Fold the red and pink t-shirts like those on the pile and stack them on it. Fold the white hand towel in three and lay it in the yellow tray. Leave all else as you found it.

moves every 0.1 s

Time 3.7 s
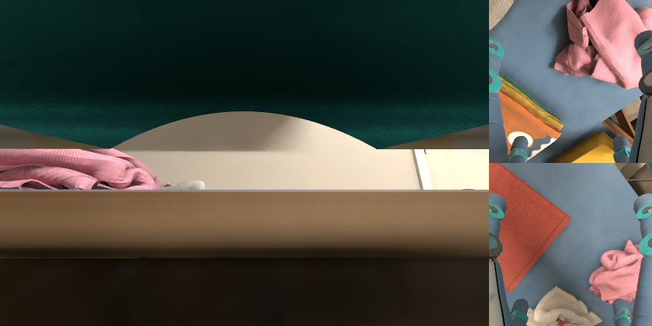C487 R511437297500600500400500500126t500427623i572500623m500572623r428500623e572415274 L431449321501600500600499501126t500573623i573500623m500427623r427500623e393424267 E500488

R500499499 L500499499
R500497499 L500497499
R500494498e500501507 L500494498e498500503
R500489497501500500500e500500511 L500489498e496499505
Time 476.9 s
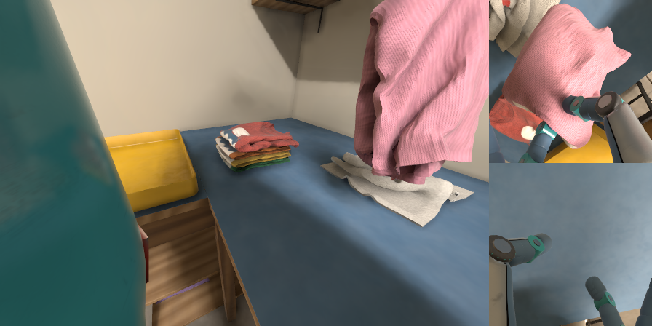C528 R626514230500600500436500423046t500470623i596500608m500529623r403500608e613450159 L554479305506599510534508406001t500500618i596500608m500486622r404500608e492441336 E552529

L491496525504513499500
L491496526504514499500
L491496527504515499500
L490495528504515499500
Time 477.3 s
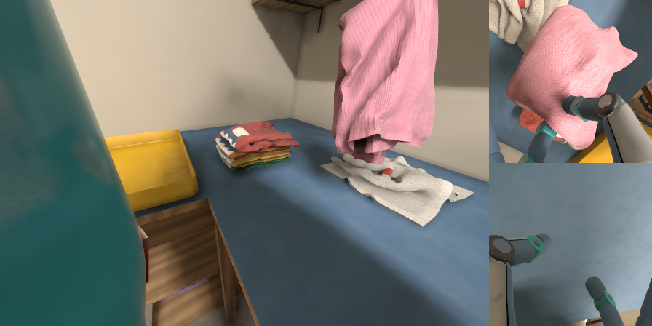C528 R626514230500600500436500423046t500470623i596500608m500529623r403500608e613450159 L551478317510598515515513402001t500500618i596500608m500486622r404500608e484443341 E552529

L490496529504515499500
L490497531504516498500
L490497531504516498500
L490497531504516499500
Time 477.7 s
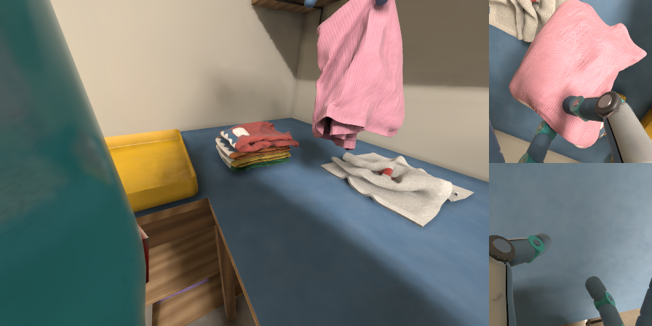C528 R626514230500600500436500423046t500470623i596500608m500529623r403500608e613450159 L547477328515597517495518402001t500500618i596500608m500486622r404500608e474445346 E552529

L491498531505516498500
L492499532507516497500
L492499532508515497500
L492498532508514497500
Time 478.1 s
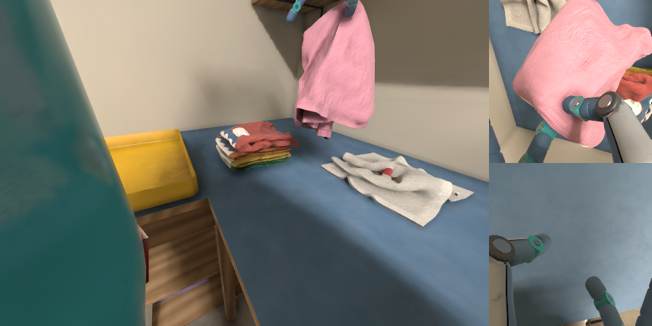C528 R626514230500600500436500423046t500470623i596500608m500529623r403500608e613450159 L543477344523595522471528409001t500500618i596500608m500486622r404500608e465447349 E552529

L493498531508514496500
L495499531508514496500
L495499531507513497500
L496499530507512497500
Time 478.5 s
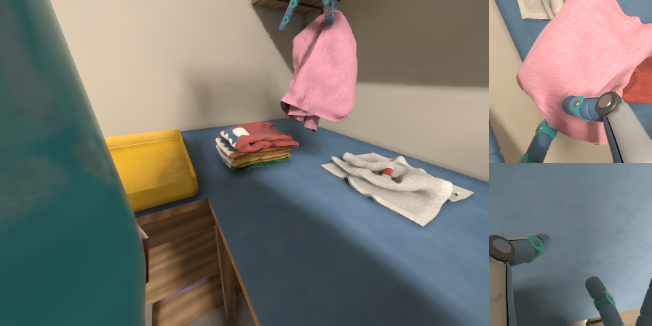C528 R626514230500600500436500423046t500470623i596500608m500529623r403500608e613450159 L541477358532591527455540420001t500500618i596500608m500486622r404500608e456450351 E552529

L497499529507512497500
L497499528507512497500
L498499527506511497500
L498500525506510497500
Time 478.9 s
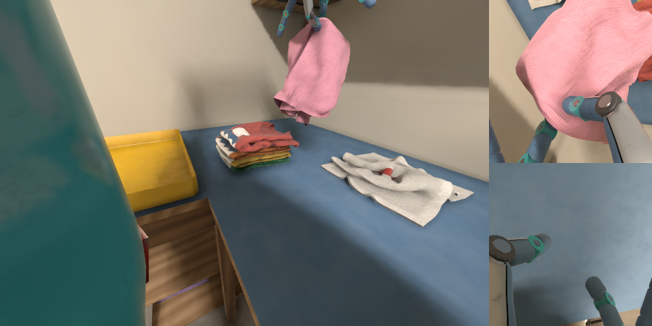C528 R626514230500600500436500423046t500470623i596500608m500529623r403500608e613450159 L540477369540587529445548432001t500500618i596500608m500486622r404500608e450452352 E552529

L498499523506510497500
L498499522505509497500
L499499521505508498500
L500500520504508498500
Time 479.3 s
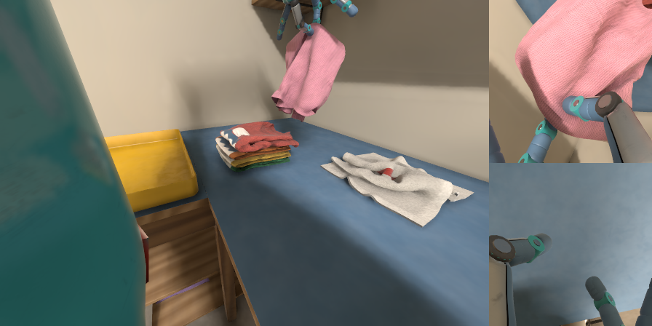C528 R626514230500600500436500423046t500470623i596500608m500529623r403500608e613450159 L540477379547583530438555444001t500500618i596500608m500486622r404500608e447454352 E552529

L500499518504508498500
L499499517504507498500
L499499515504506498500
L499499514503506498500
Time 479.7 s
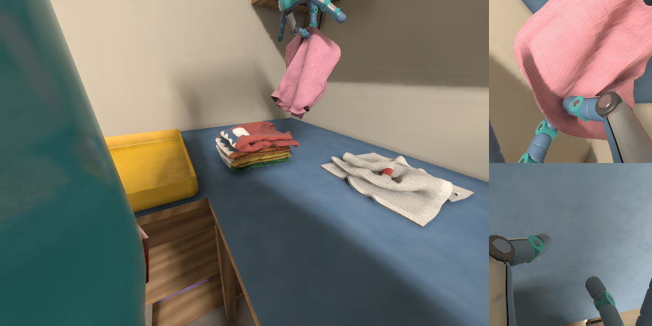C528 R626514230500600500436500423046t500470623i596500608m500529623r403500608e613450159 L540478388553580529433560456001t500500618i596500608m500486622r404500608e446456353 E552529

L500499514503505498500
L500500513503505499500
L500499512503505499500
L499499511503505499500
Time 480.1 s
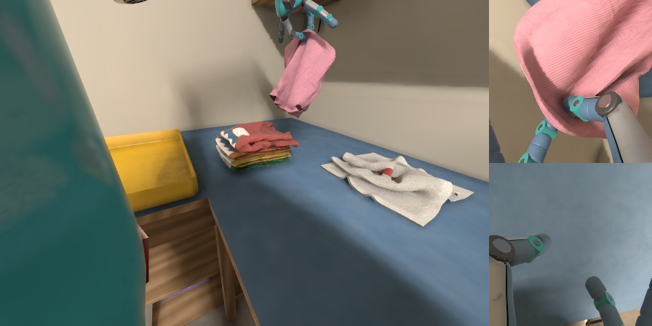C528 R626514230500600500436500423046t500470623i596500608m500529623r403500608e613450159 L540478394556578528431563463001t500500618i596500608m500486622r404500608e446457353 E552529

L499499507
hold
L499498499
hold
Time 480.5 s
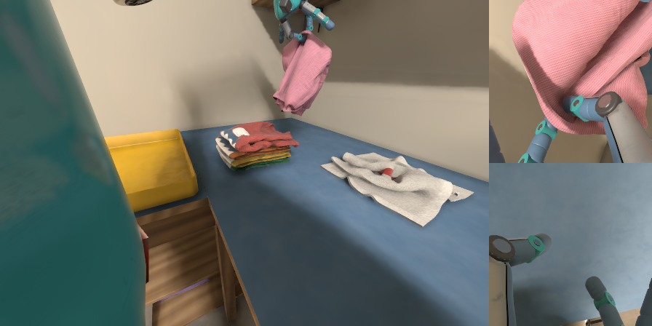C528 R626514230500600500436500423046t500470623i596500608m500529623r403500608e613450159 L540478396558577527431564467001t500500618i596500608m500486622r404500608e447458353 E552529

hold
hold
hold
hold
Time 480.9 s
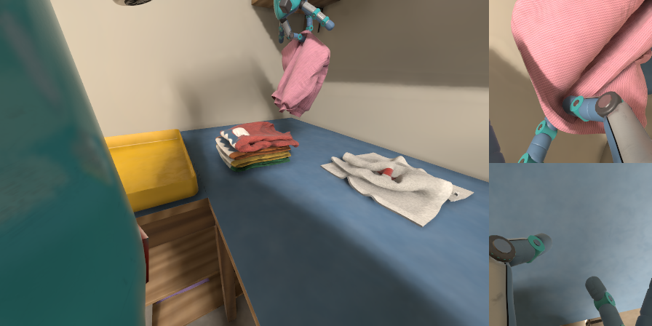C528 R626514230500600500436500423046t500470623i596500608m500529623r403500608e613450159 L540478396558577528431564467001t500500618i596500608m500486622r404500608e447458353 E552529

hold
hold
hold
hold
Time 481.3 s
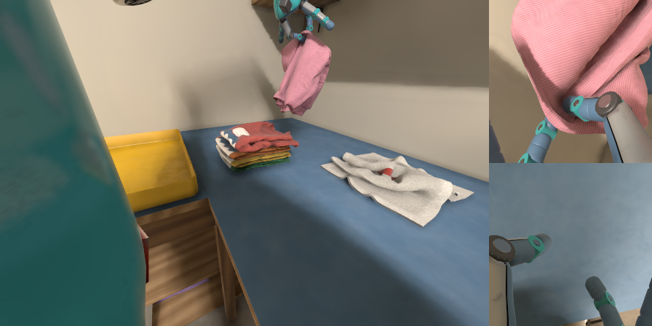C528 R626514230500600500436500423046t500470623i596500608m500529623r403500608e613450159 L540478396558577528431564467001t500500618i596500608m500486622r404500608e447458353 E552529

hold
hold
hold
hold
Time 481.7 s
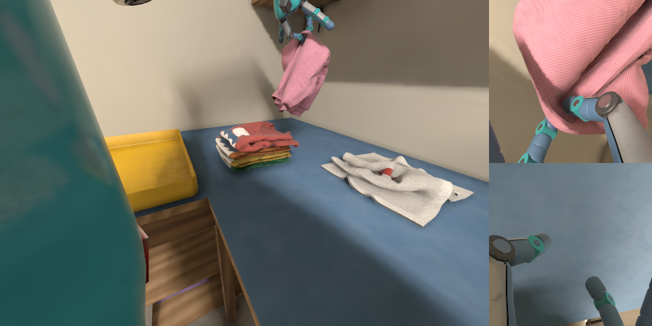C528 R626514230500600500436500423046t500470623i596500608m500529623r403500608e613450159 L540478396558577528431564467001t500500618i596500608m500486622r404500608e447458353 E552529

hold
hold
hold
hold
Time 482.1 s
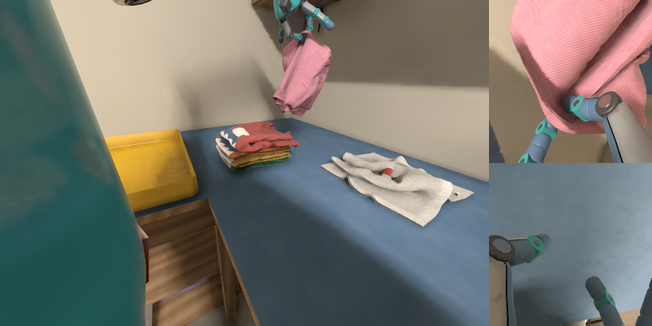C528 R626514230500600500436500423046t500470623i596500608m500529623r403500608e613450159 L540478396558577528431564467001t500500618i596500608m500486622r404500608e447458353 E552529

hold
hold
hold
hold
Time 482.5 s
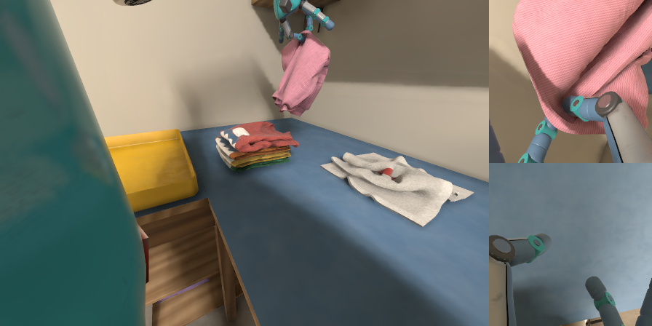C528 R626514230500600500436500423046t500470623i596500608m500529623r403500608e613450159 L540478396558577528431564467001t500500618i596500608m500486622r404500608e447458353 E552529

hold
hold
hold
hold
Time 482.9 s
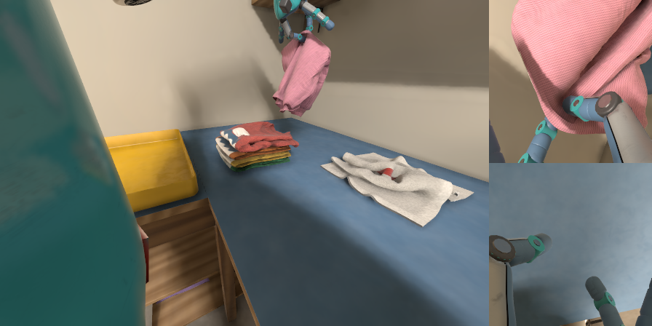C528 R626514230500600500436500423046t500470623i596500608m500529623r403500608e613450159 L540478396558577528431564467001t500500618i596500608m500486622r404500608e447458353 E552529

hold
hold
hold
hold
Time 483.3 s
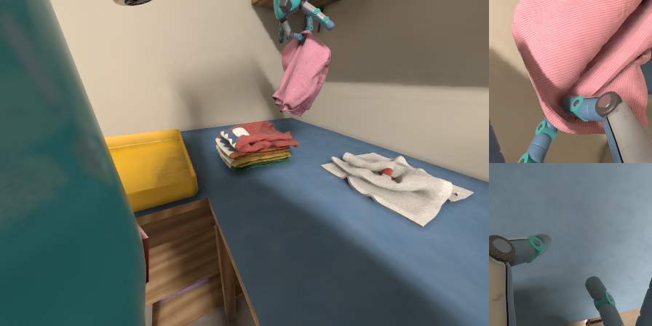C528 R626514230500600500436500423046t500470623i596500608m500529623r403500608e613450159 L540478396558577528431564467001t500500618i596500608m500486622r404500608e447458353 E552529

hold
hold
L502500500500500501500
L505501501501499502500
L507503502501498503500
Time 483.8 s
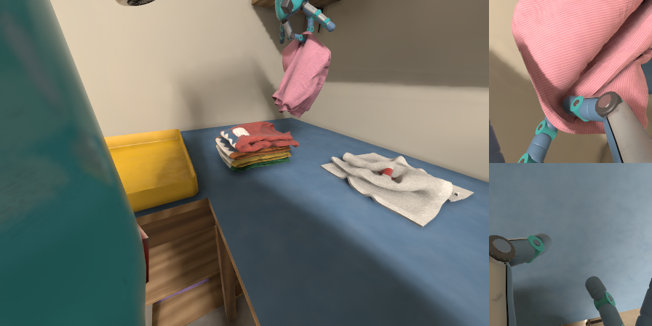C528 R626514230500600500436500423046t500470623i596500608m500529623r403500608e613450159 L541479397556578528430563467001t500500618i596500608m500486622r404500608e448458353 E552529

L508505502501498504500
L509507503502498505500
L510509503502497506500
L508511502502497506500
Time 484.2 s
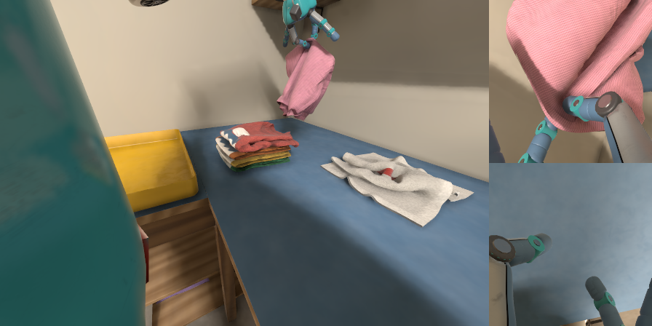C528 R626514230500600500436500423046t500470623i596500608m500529623r403500608e613450159 L545483398549581532427558465001t500500618i596500608m500486622r404500608e455458353 E552529

L505513501502497506500
L503516501500498505500
L501517500499498503500
L500518500499499503500
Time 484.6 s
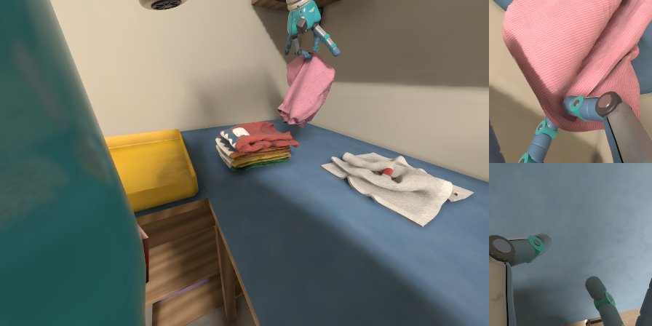C528 R626514230500600500436500423046t500470623i596500608m500529623r403500608e613450159 L547490399542584534424553463001t500500618i596500608m500486622r404500608e460460353 E552529

L500516500
L500514500499499502500
L500513499499499502500
L500511499
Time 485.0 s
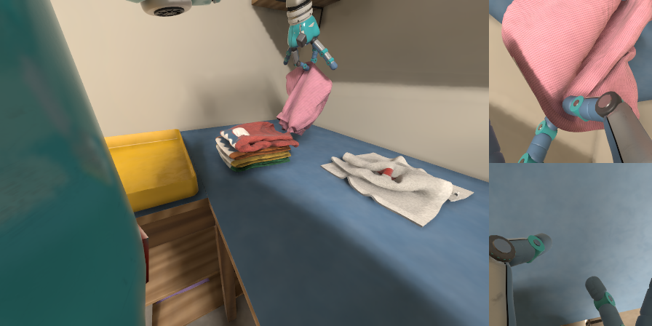C528 R626514230500600500436500423046t500470623i596500608m500529623r403500608e613450159 L547496399539586533423550461001t500500618i596500608m500486622r404500608e461463353 E552529

L499508499500500501500
L499504499
hold
hold
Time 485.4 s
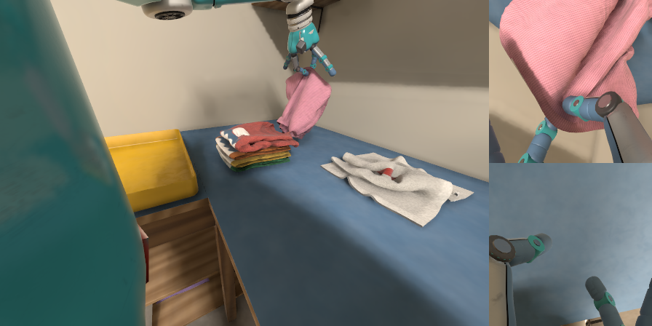C528 R626514230500600500436500423046t500470623i596500608m500529623r403500608e613450159 L547500399538586533422549461001t500500618i596500608m500486622r404500608e461464353 E552529

hold
hold
hold
L499497499
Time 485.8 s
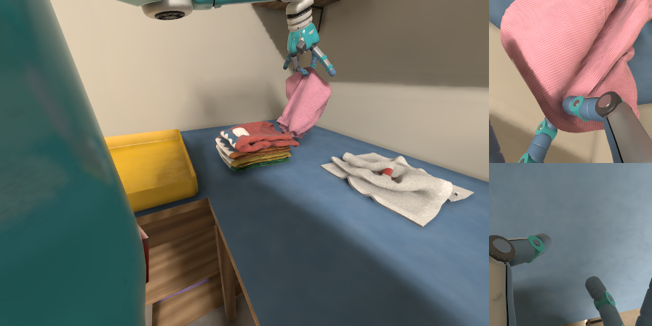C528 R626514230500600500436500423046t500470623i596500608m500529623r403500608e613450159 L547500399538586533422549461001t500500618i596500608m500486622r404500608e461464353 E552529

hold
hold
hold
hold
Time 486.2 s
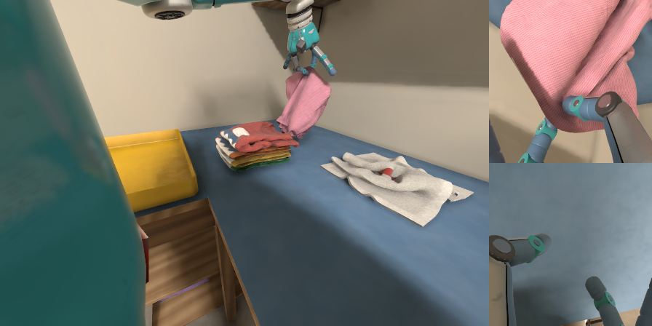C528 R626514230500600500436500423046t500470623i596500608m500529623r403500608e613450159 L547500399538586533422549461001t500500618i596500608m500486622r404500608e461463353 E552529

hold
hold
hold
hold
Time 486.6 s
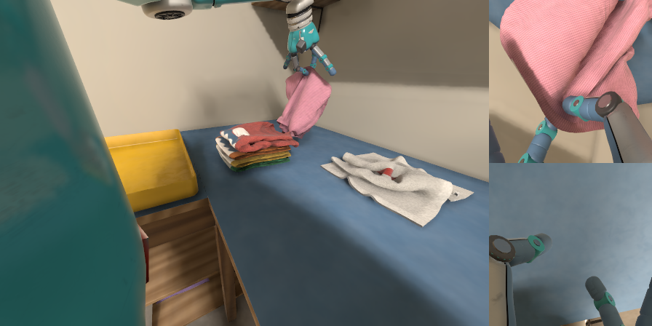C528 R626514230500600500436500423046t500470623i596500608m500529623r403500608e613450159 L547500399538586533422549461001t500500618i596500608m500486622r404500608e461463353 E552529

hold
hold
hold
hold
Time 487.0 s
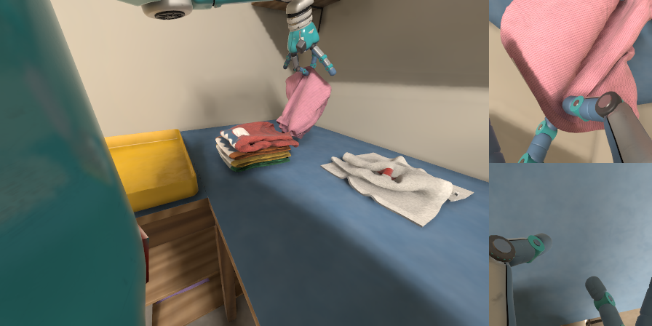C528 R626514230500600500436500423046t500470623i596500608m500529623r403500608e613450159 L547500399538586533422549461001t500500618i596500608m500486622r404500608e461463353 E552529

L495498497499500501500
L491497495498501502500
L487497494497502502500
L485498494496502503500
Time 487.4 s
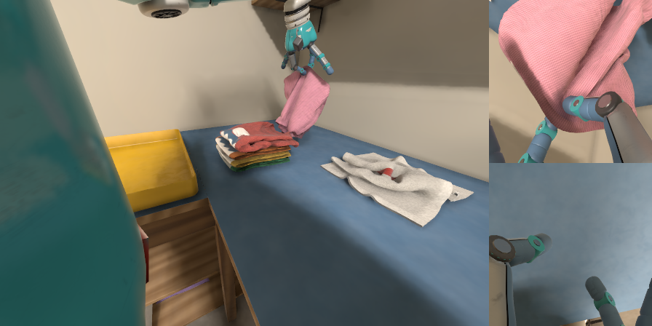C528 R626514230500600500436500423046t500470623i596500608m500529623r403500608e613450159 L545499398537588531421547461001t500500618i596500608m500486622r404500608e459463354 E552529

L482498492495502504500
L479497491495503504500
L476498489495503505500
L474498488495502505500
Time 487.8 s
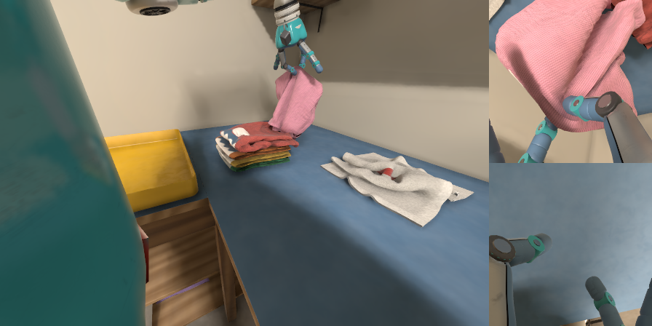C528 R626514230500600500436500423046t500470623i596500608m500529623r403500608e613450159 L535500394532592522416538461001t500500618i596500608m500486622r404500608e453462354 E552529

L474499488495501504500
L474500489495500504500
L475501489496500503500
L478501490497501503500
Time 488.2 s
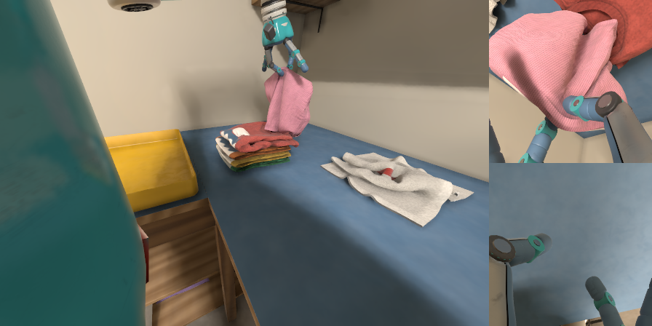C528 R626514230500600500436500423046t500470623i596500608m500529623r403500608e613450159 L525500388527595515414531459001t500500619i596500608m500486622r404500608e445460353 E552529

L481502491497501503500
L484502493497500502500
L487501494498500502500
L490500495
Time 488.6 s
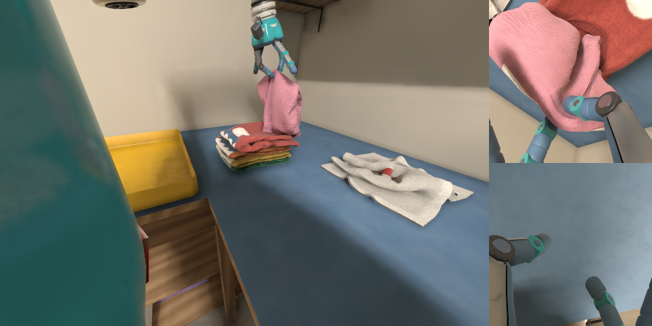C528 R626514230500600500436500423046t500470623i596500608m500529623r403500608e613450159 L518502385524596512413526458001t500500619i596500608m500486622r404500608e439460353 E552529

L494499497499500501500
hold
hold
hold
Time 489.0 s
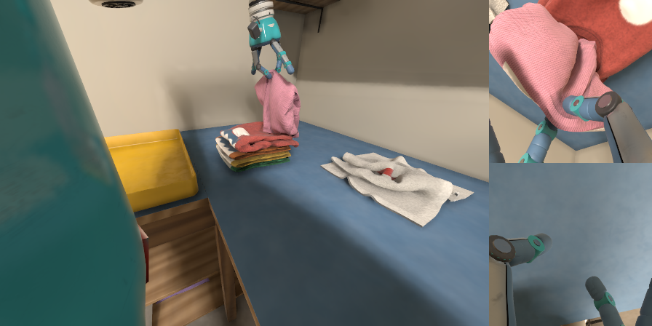C528 R626514230500600500436500423046t500470623i596500608m500529623r403500608e613450159 L516502385523597511413525458001t500500619i596500608m500486622r404500608e438460352 E552529

hold
hold
L499499499
hold
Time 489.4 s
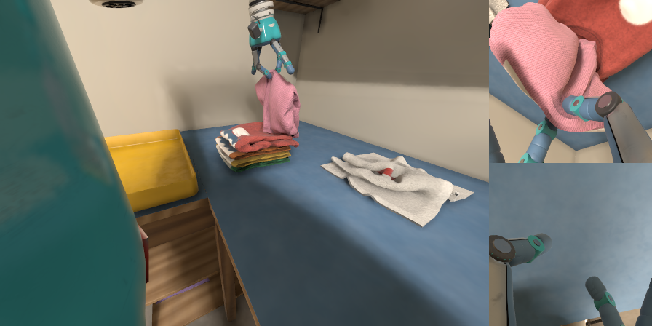C528 R626514230500600500436500423046t500470623i596500608m500529623r403500608e613450159 L516502384523597511413525458001t500500619i596500608m500486622r404500608e438460352 E552529

hold
hold
hold
hold
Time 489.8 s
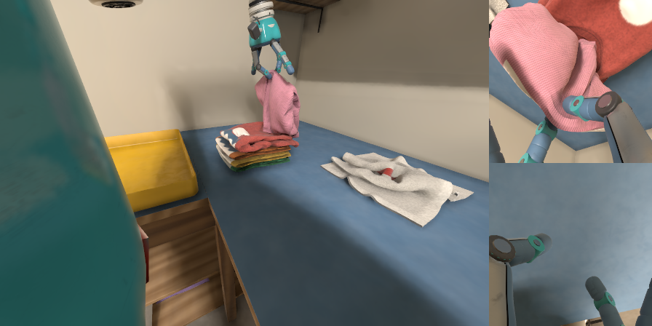C528 R626514230500600500436500423046t500470623i596500608m500529623r403500608e613450159 L516502384523597511413525458001t500500619i596500608m500486622r404500608e438460352 E552529

hold
hold
L498498499
L495499497500500499500
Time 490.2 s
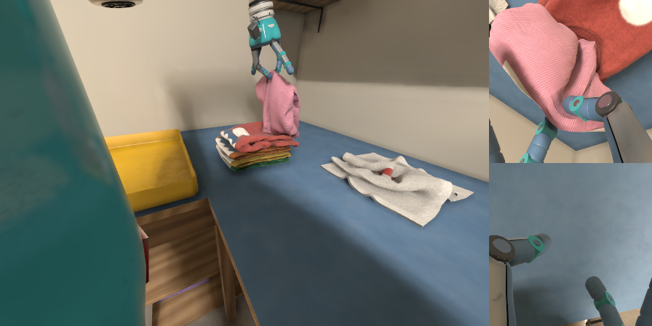C528 R626514230500600500436500423046t500470623i596500608m500529623r403500608e613450159 L516502384523597511413525458001t500500619i596500608m500486622r404500608e438460352 E552529

L490501495501500498500
L486504494501500498500
L483505492501500498500
L480508491501500498500
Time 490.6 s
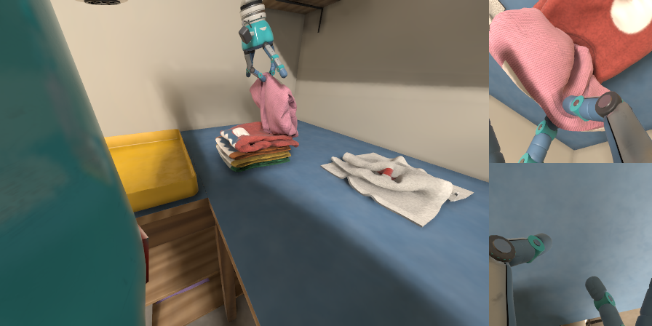C528 R626514230500600500436500423046t500470623i596500608m500529623r403500608e613450159 L511504382525596512413528459001t500500619i596500608m500486622r404500608e431459351 E552529

L478511490501500497500
L477513489501500496500
L477515490502500496500
L479517491502500496500
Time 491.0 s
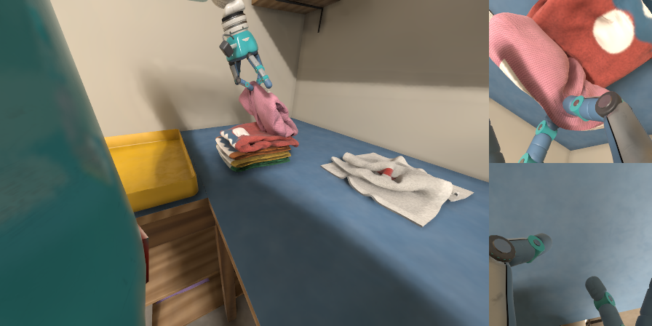C528 R626514230500600500436500423046t500470623i596500608m500529623r403500608e613450159 L502510378530594514415533459001t500500619i596500608m500486622r404500608e419456346 E552529

L481519492502500496500
L484517493502500496500
L487515494501500497500
L491512495501500497500
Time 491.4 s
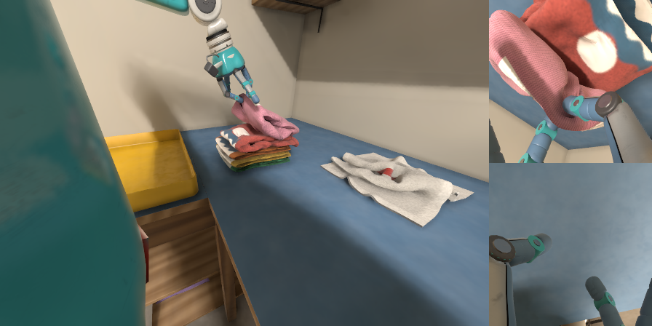C528 R626514230500600500436500423046t500470623i596500608m500529623r403500608e613450159 L496517375535592517417539460001t500500619i596500608m500486622r404500608e411453341 E552529

L493510496
L495505498
hold
hold
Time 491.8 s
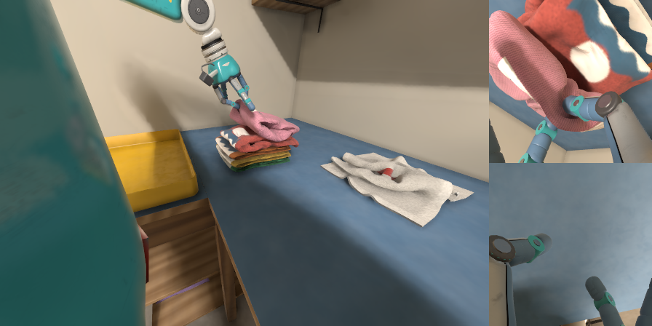C528 R626514230500600500436500423046t500470623i596500608m500529623r403500608e613450160 L494521374537591517418541461001t500500618i596500608m500486622r404500608e409452340 E552529

hold
hold
hold
L501499500
hold
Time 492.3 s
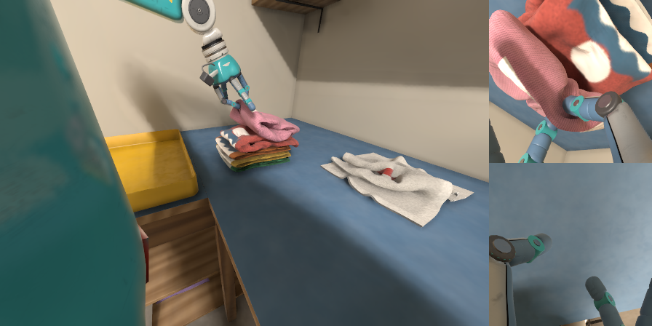C528 R626514230500600500436500423046t500470623i596500608m500529623r403500608e613450159 L494521374537591517418540460001t500500618i596500608m500486622r404500608e410453340 E552529

L500499500
hold
hold
hold
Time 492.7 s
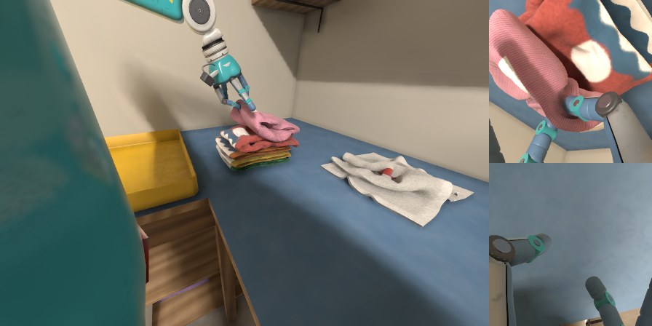C528 R626514230500600500436500423046t500470623i596500608m500529623r403500608e613450159 L494521374537591517418541461001t500500618i596500608m500486622r404500608e410453340 E552529

hold
hold
L496501498501500498500
L492504497
L489507495502500497500
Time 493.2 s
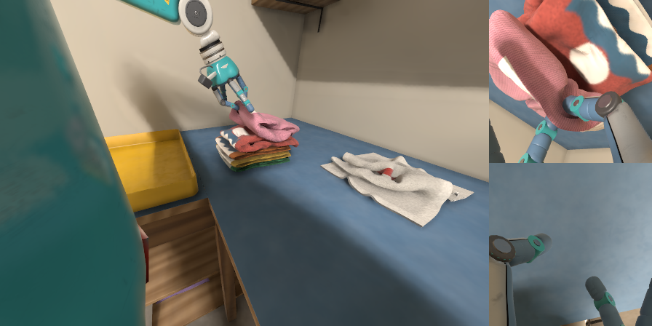C528 R626514230500600500436500423046t500470623i596500608m500529623r403500608e613450159 L493522373538591518418542461001t500500618i596500608m500486622r404500608e408452339 E552529

L487511495502500496500
L486514494502500496500
L486516495502500497500
L488516496501500497500
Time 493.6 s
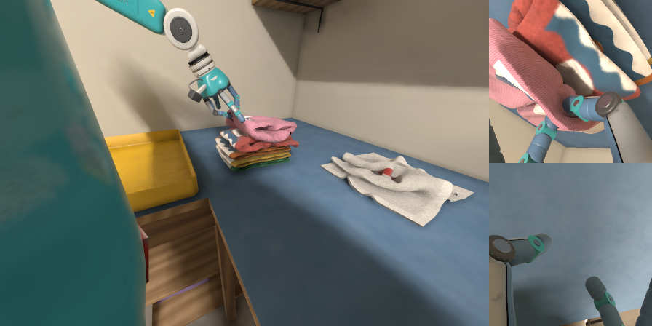C528 R626514230500600500436500423046t500470623i596500608m500529623r403500608e613450159 L488527371542588521420547462001t500500618i596500608m500486622r404500608e405449335 E552529

L491516496501500497500
L494513497
L495509498
L497504499
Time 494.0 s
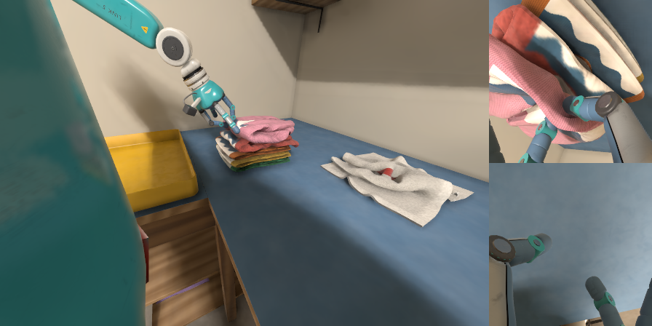C528 R626514230500600500436500423046t500470623i596500608m500529623r403500608e613450159 L485534370545587522422550463001t500500618i596500608m500486622r404500608e405449335 E552529

L499501499
hold
hold
hold
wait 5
